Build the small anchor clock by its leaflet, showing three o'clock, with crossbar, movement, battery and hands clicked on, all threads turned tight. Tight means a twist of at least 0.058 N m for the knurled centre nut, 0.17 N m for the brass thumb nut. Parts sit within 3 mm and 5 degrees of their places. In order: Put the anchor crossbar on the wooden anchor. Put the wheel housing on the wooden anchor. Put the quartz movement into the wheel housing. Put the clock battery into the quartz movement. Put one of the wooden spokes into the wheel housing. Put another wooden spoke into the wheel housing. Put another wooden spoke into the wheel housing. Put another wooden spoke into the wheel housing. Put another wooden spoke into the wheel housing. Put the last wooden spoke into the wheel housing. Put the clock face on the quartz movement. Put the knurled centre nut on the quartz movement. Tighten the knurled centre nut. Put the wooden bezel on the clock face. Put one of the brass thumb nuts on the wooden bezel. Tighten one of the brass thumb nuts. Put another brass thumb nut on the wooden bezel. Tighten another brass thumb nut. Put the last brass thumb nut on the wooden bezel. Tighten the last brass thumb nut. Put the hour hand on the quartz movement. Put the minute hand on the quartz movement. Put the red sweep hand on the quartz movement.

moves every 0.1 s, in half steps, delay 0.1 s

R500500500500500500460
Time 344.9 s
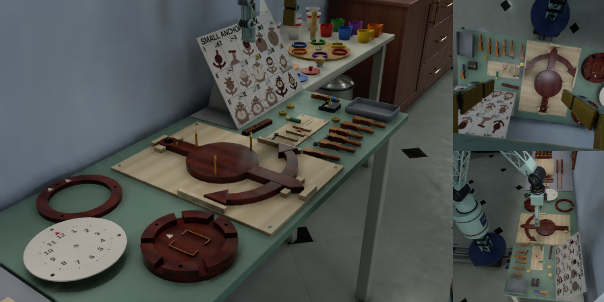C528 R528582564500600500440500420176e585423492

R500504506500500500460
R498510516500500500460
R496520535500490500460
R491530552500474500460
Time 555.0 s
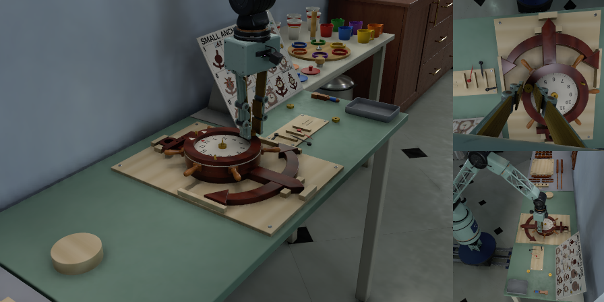C528 R517641552500600500430500429031e582482488

R500500500500422500500
R500500500500422500500
R500500500500422500500
R500500500500422500500
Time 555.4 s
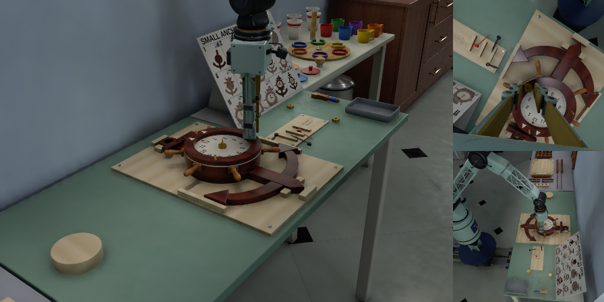C528 R517641552500600500482500402031e582482488

R500500500500422500500
R500500500500422500500
R500500500500422500500
R500500500500422500500
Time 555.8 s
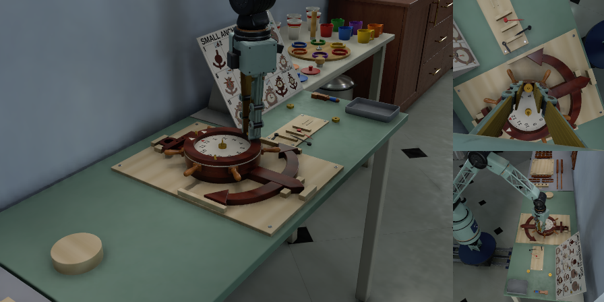C528 R517641552500600500541500409031e582482488

R500500500500422500500
R500500500500422500500
R500500500500422500500
R500500500500422500500
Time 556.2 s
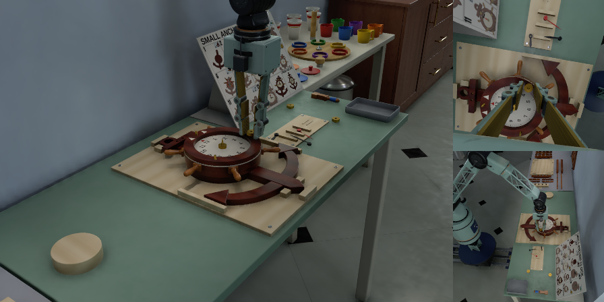C528 R517641552500600500586500449031e582482488

R500500500500422500500
R500500500500422500500
R500500500500432500484
R500500500500462500500
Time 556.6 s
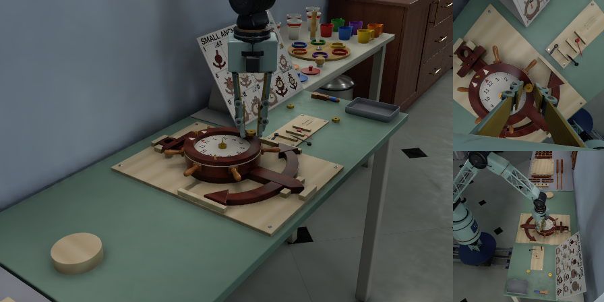C528 R517641552500600500600500506031e582482488

R500500500500488500500
hold
hold
hold
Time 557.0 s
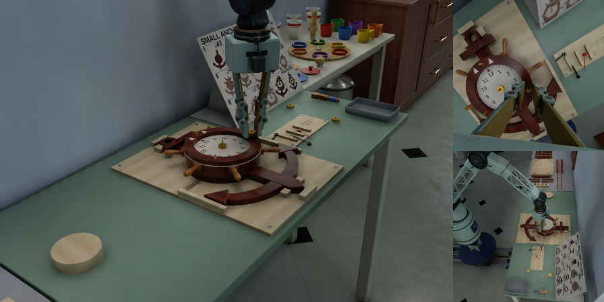C528 R517641552500600500597500524022e582482488

R500500500500512500500
R500500500500540500490
R500502500500566500500
R500502500500578500500
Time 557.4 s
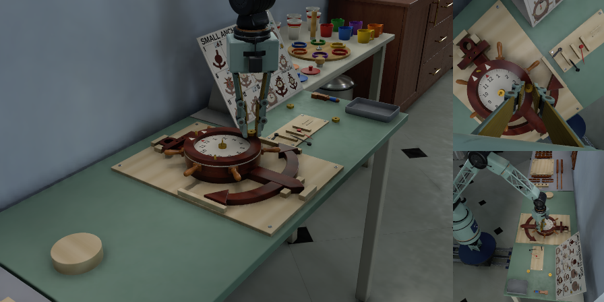C528 R517641552500600500600500503022e582482488

R500502500500580500500
R500502500500578500500
R500502500500578500500
R500502500500578500500
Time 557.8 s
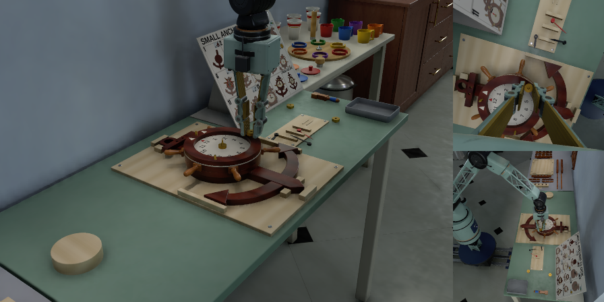C528 R517641552500600500584500445022e582482488

R500502500500578500500
R500502500500578500500
R500502500500578500500
R500502500500578500500
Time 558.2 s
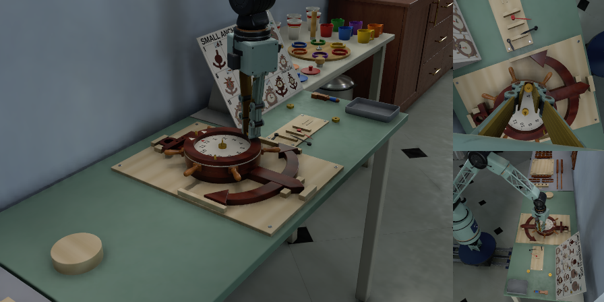C528 R517641552500600500538500408022e582482488

R500500500500580500500
R500500500500580500500
R501500498500578500500
R501500498500578500500
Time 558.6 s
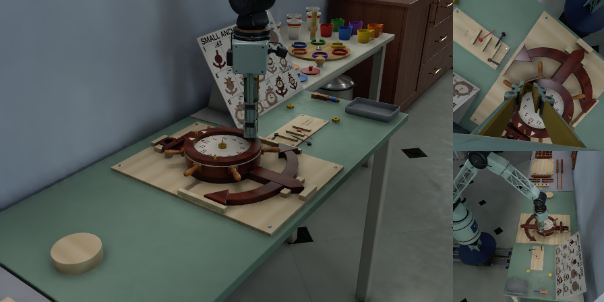C528 R517641552500600500478500402022e582482488

R501500498500578500500
R501500498500578500500
R501500498500578500500
R501500498500578500500
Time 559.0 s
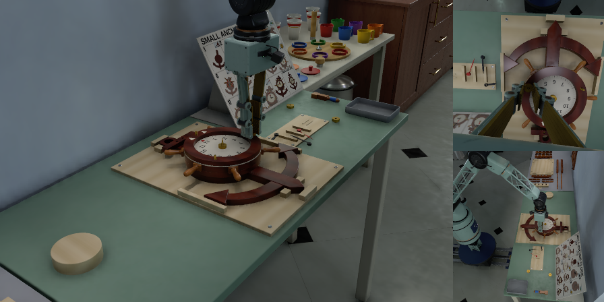C528 R517641552500600500427500432022e582482488

R501500498500578500500
R501500498500578500500
R501500498500578500500
R501500498500578500500
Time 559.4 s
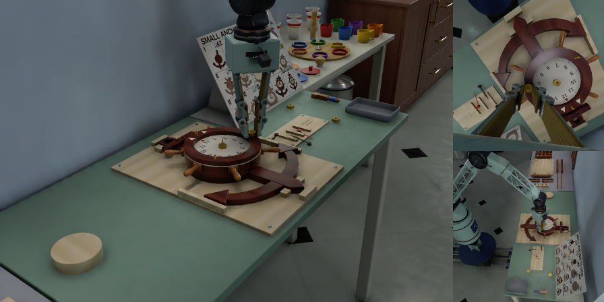C528 R517641552500600500401500485022e582482488

R501500498500578500500
R501500498500578500500
R501500498500578500500
R501500498500580500500
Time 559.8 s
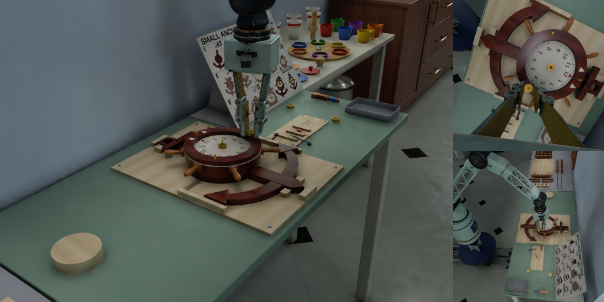C528 R517641552500600500410500544022e582482488

R501500498500580500500
R501500498500578500500
R501500498500578500500
R500500500500578500500
